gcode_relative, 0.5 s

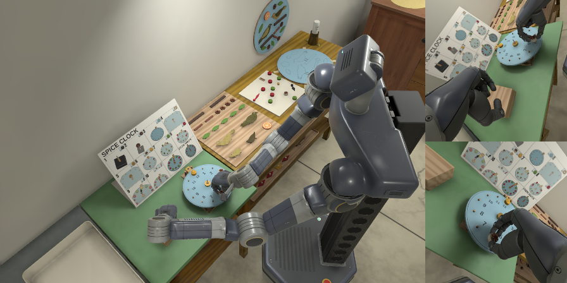R 457 31 79, 0 0 -100, 83 -56 0, 17, tips 15 33 123, 23 64 125, 5 65 125, -10 43 56, -22 42 51. L 616 220 157, 0 0 -100, -14 99 0, 9, tips 17 -30 106, 18 -64 108, 7 -44 74, -10 -40 66, -21 -39 60. Base. Camera 353 738 1296, 11 -62 -77, -99 -9 -7

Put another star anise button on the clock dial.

T1 G91 G1 X-1.1 Y1.2 Z-7.5 A-0.4 B-0.3 C4.0 S2.2
T2 G91 G1 X0.0 Y0.0 Z0.0 A0.0 B0.0 C0.0 S9.2
